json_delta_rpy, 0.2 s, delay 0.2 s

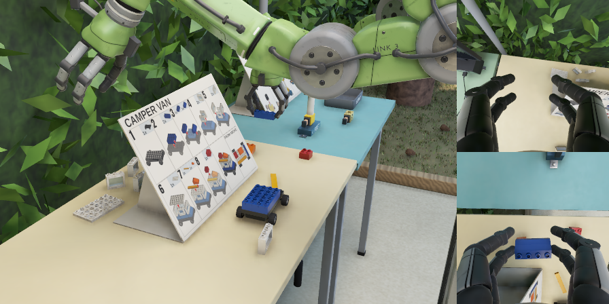R 494 -460 129, 0 -17 -99, -100 -3 0, 58, tips 18 -37 146, 18 37 147, -18 37 147, -18 -38 147. L 581 240 378, 56 6 -82, 10 -100 0, 59, tips 18 38 147, 18 -37 147, -18 -37 147, -18 38 147. Base. Camera -15 913 629, 39 -83 -40, -91 -42 0

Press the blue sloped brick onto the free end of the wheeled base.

{"right": {"position": {"x": 0.6, "y": 0.4, "z": -0.1}}, "left": {"position": {"x": 0.8, "y": 0.5, "z": -0.6}}}
